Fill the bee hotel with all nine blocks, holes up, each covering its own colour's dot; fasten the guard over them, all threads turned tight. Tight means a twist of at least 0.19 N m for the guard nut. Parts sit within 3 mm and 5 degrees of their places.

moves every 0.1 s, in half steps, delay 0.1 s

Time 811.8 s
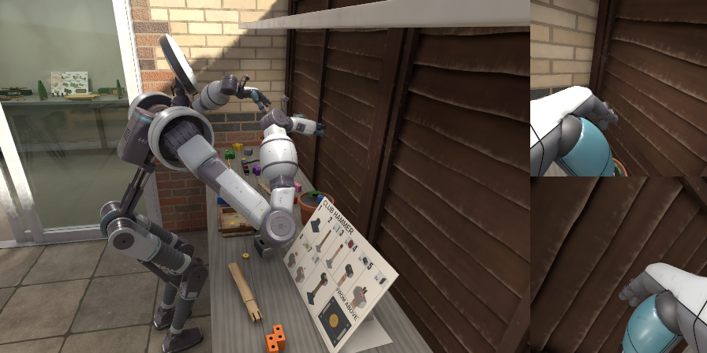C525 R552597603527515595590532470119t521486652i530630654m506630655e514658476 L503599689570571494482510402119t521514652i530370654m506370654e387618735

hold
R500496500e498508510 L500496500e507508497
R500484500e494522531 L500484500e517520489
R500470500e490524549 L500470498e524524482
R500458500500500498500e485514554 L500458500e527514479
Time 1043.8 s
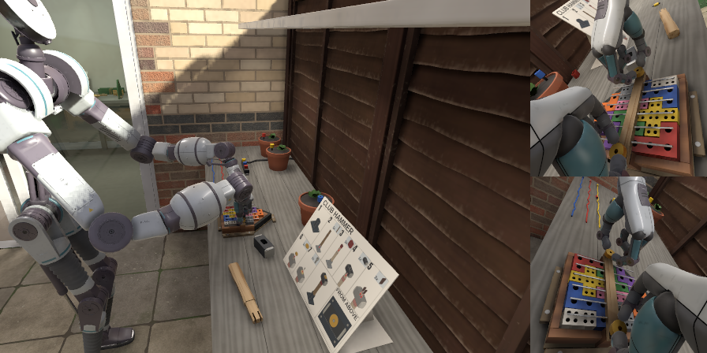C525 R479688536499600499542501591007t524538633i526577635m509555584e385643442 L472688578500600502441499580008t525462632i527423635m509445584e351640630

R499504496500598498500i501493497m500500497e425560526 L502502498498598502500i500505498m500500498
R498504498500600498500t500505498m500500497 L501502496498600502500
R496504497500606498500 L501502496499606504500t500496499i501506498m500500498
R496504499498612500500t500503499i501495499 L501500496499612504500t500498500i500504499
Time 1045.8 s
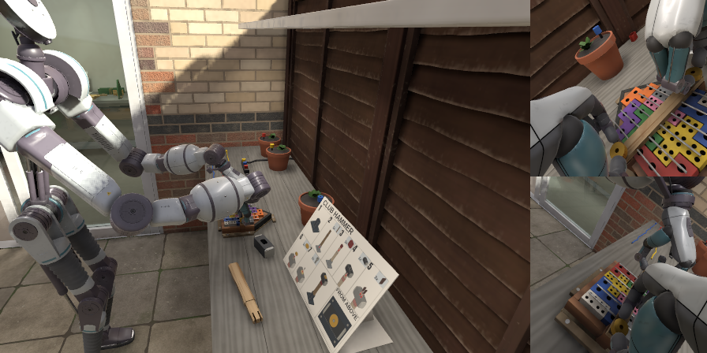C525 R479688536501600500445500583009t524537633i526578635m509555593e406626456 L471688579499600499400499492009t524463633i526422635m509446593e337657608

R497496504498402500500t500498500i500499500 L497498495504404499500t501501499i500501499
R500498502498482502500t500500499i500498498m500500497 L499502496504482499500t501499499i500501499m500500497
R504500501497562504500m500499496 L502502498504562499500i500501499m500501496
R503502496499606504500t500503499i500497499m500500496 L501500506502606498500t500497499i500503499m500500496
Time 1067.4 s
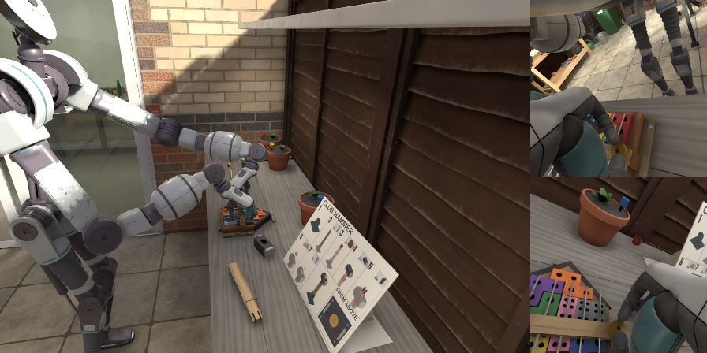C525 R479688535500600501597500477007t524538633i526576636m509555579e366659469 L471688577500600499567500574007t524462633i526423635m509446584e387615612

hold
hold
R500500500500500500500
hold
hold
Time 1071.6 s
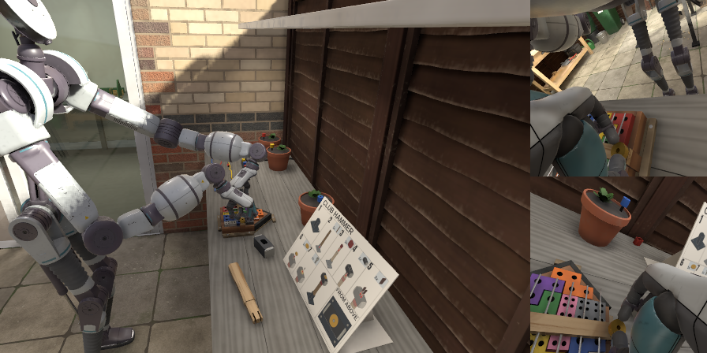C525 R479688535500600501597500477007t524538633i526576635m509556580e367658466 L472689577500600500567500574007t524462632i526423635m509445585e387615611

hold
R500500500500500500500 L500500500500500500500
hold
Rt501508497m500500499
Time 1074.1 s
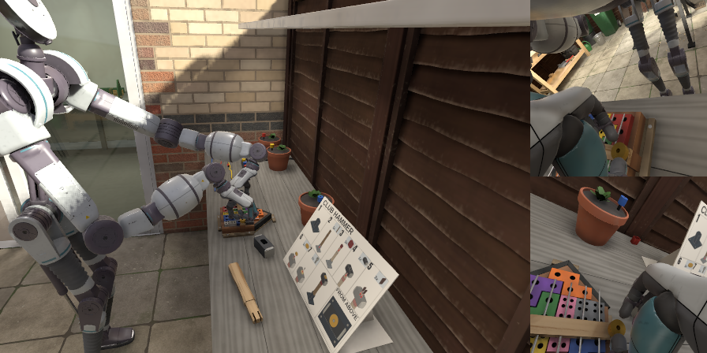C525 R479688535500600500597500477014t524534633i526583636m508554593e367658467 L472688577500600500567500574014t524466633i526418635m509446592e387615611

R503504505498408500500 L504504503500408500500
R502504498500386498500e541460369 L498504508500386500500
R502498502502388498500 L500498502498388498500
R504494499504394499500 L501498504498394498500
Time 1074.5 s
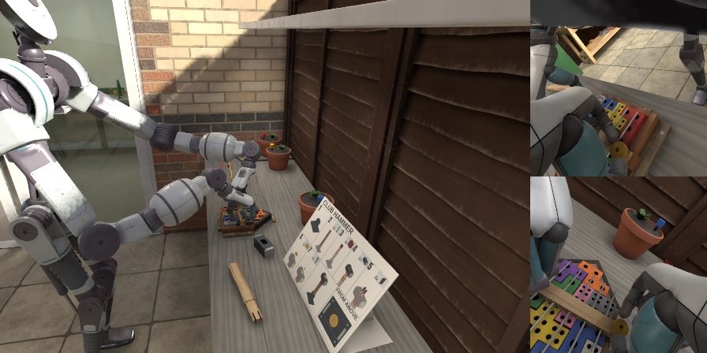C525 R479689535500600498593500536014t524534633i526583636m508555593e375651445 L472689578499600502514498599014t524467633i526417635m509446593e370628624

R504496501504400501500 L499500504496400497500
R504498501504404503500 L499500504497404495500
R504498503504406503500 L498502502499404496500e408570492
R502498502504406503500 L498500500499406496500e417572467
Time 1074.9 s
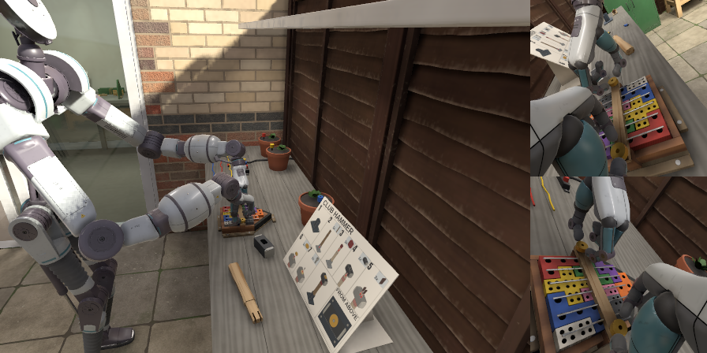C525 R479689536501600498548501588014t524534633i526583636m508555593e388638436 L472689579499600501447499585014t524467633i526417635m509446593e352641628

R502498502504404503500 L498502500498404498500
R502498502502402502500 L498500502500402498500
R501498504500398502500t500503500i501496500 L498500502500398498500t500497500i500503500e451560421
R499500506500394502500t500505500i501495500 L498500500503394496500t500495500i500505500
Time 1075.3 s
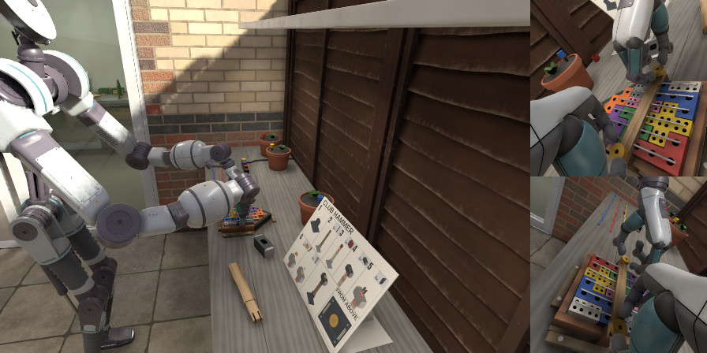C525 R479689536501600500483500599014t524534633i526583636m508555593e402628446 L472689579499600499406499533014t524466633i526418635m509446593e340653617

R497500505500388502500i501495500 L496500497503388496500
R497498504498384500500i500496500 L496498497504384499500t500502500i500505500
R499496504498422502500t500500499i500498499m500500499 L498498498504422499500t501500499i500501499
R502498502497504504500t500501498i500498498m500500497e504494501 L500500498504504499500t501499499i500501499m500500497
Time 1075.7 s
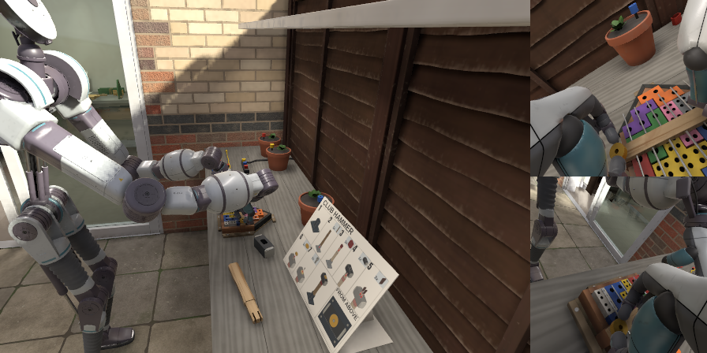C525 R479688537501600501419500559008t525537634i526577636m508555593e414617465 L471689579500600498409499458010t524464633i526423636m509446593e338661592

R500502498497574504500t500502498i501496498m500499496e468538426 L502502502504572499500t501496499i501503499m500500496
R501500494500604502500m500500496 L502498502502602500500m500500496
R501498494500606500500m500500497 L504496501500608500500m500500497
R503500495502606500500t501504499m500500497 L504500501498606500500t499496499i500504498m500500497
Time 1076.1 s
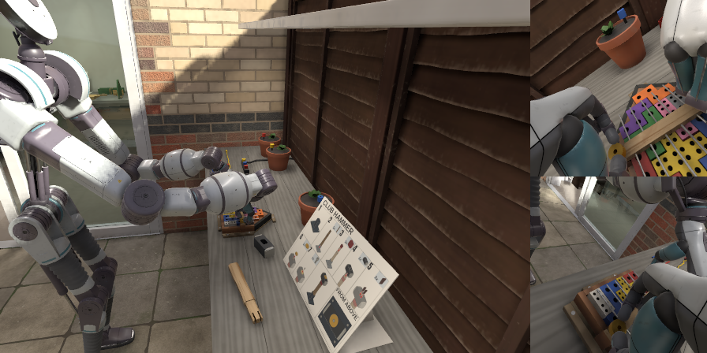C525 R479688537500600499455501589008t524537632i527576635m508554588e405626449 L471689579500600501400500504008t525463633i527423635m509445588e339655613

R503500495502602498500i500496499 L504500503496602501500m500500497
R501500496502598498500t501505499i500495499m500500497e422560443 L504500503496598501500
R501502496502594498500i501494498e418566471 L504500501498596502500m500500498
R499502496502594498500t501506498m500501497 L502500498498594502500t500495499i501505498
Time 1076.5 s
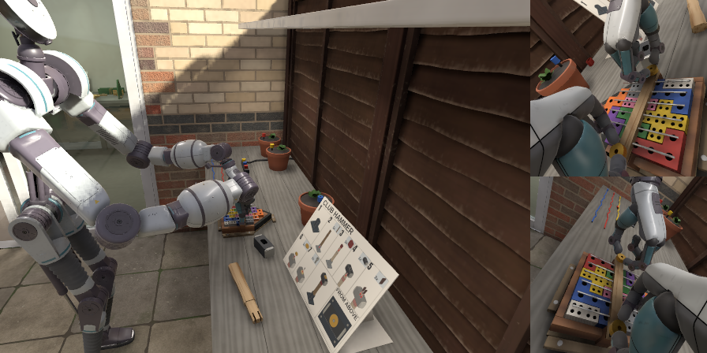C525 R479688536499600499524501597007t524537633i526576635m508554585e390637438 L472689579500600502426499568008t525463633i526424635m509445585e348643627

R499502496502594498500t501507498 L502500498497594504500i501506498m500500498e581448494
R497504495500596498500i501493497m500501497e430562525 L502500498497596504500
R496504497500600498500t502508497i501492497 L503500496497600504500t500494498i501507497m500500498
R496504499498604500500 L502500498500604502500
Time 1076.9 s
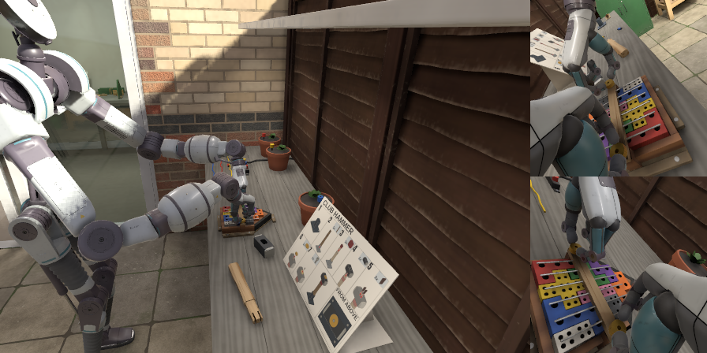C525 R479688535499600500579501562007t524538633i527576635m508556582e377649442 L472689578501600501484499599007t525462633i526423635m509445583e366632625

R496506499498606500500m500500498 L502500498500606502500t500492497i501509496m500499498
R496504499498580498500 L502500498500580502500
R498504502498540498500 L502498498500540502500i502509496m500499498
R498504502496512499500 L502500500502512502500
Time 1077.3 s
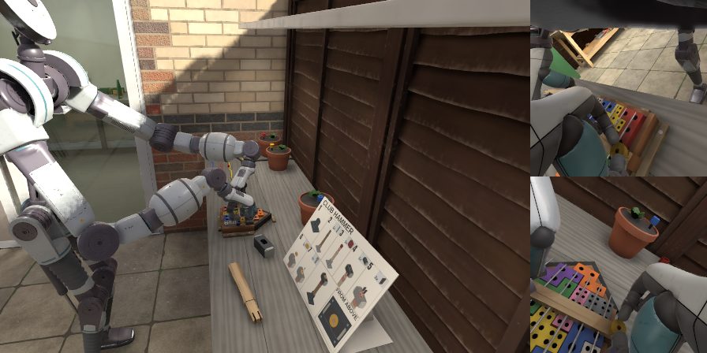C525 R479688535500600501600500505007t524538633i526576635m508556579e369657457 L472689578501600500544500590007t525462633i526423635m509444581e380621617

L502500500
hold
R500500500500500500500
hold
hold
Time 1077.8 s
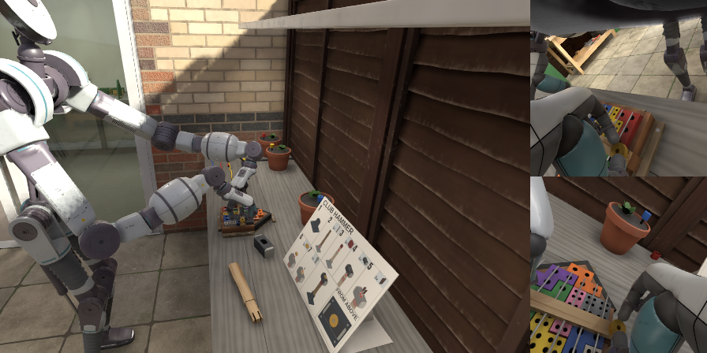C525 R479688535500600500600500502007t524538633i526576635m508556579e369657458 L472689577500600500546500589008t524462633i527423635m509444580e381621616

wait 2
Rt501504498i501496498 Lt500496498i500505498m500500499
Rt500501500i500499500 Lt500499500i500501500m500500499
Rt500499500i500501500 Lt500501500i500499500m500500501
Lm500500501
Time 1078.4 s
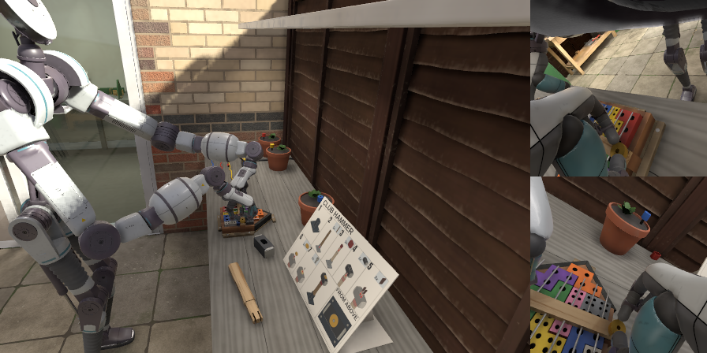C525 R479688535500600500600500502008t524538633i527576636m508556579e369657458 L472688578500600501546499589008t524462633i527422635m509444580e381621616

Rt500498500i500502500 Lt500502500i500499500
Rt500496500i499505500m500499505 Lt500502500i500499500
Rt500496500i499506500m500500507 Lt500504500i500496500
Rt500498500m500500507 Li500495500
Rm500500507 Lm500501502
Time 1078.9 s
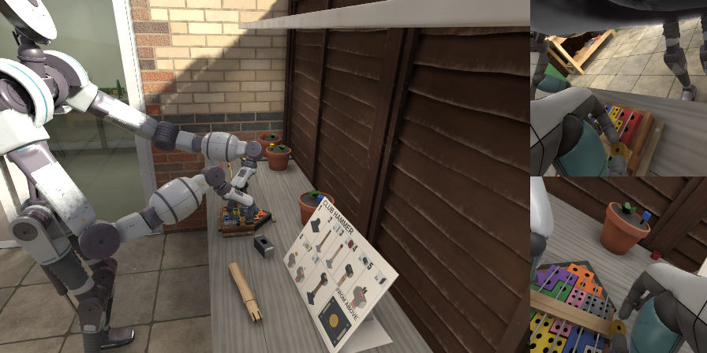C525 R479688535500600500600500502014t524534633i526582636m508555585e369657458 L472689578500600500546500589013t524465633i527419635m509444580e381621616

Rm500499506 Li499499500m500501506
Rm500499505 Lm500500507
Lm500500507
Rm500500501 Lm500501506
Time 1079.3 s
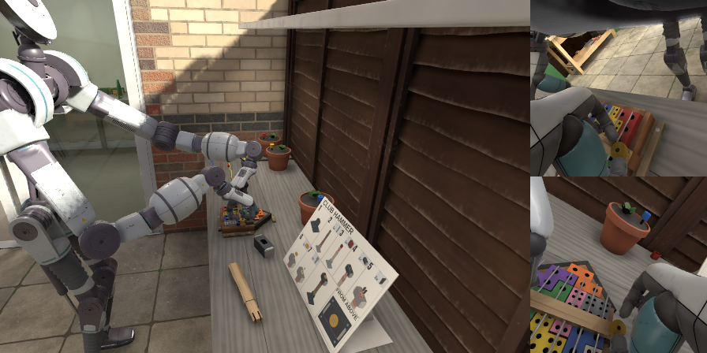C525 R479688535500600500600500502014t524534633i526583636m508554592e369657458 L472689578500600500546500589015t524466633i526417635m509445586e381621616

Lm500501505
hold
R502502500500480500500 L500500500500482500500
R502504502500442500500 L500500502500442500500
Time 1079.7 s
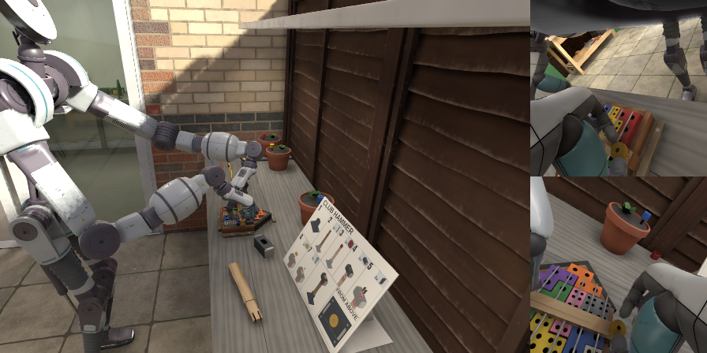C525 R479688535500600500600500503014t524534633i526583636m508554593e369656456 L472689578500600500545500589014t524466633i526417635m509446592e380621616

R502502500500410500500 L501502504500410500500
R502498500500398500500 L499502506498398498500
R504494501502398498500 L501500504499398496500
R504498501504402501500 L499500506498400498500
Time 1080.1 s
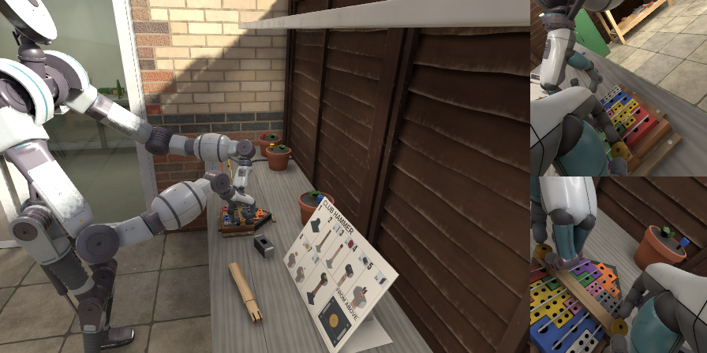C525 R479688535500600498580501560014t524534633i526583636m508554593e380646440 L472688578499600501487499599014t524466633i526417635m509446592e362634626

R504500503504406503500 L499502504498404498500
R504498503504406503500 L497502504499406496500
R502498502504406503500 L498502500499408496500
R501498504502404500500 L496500499499404496500e434558462
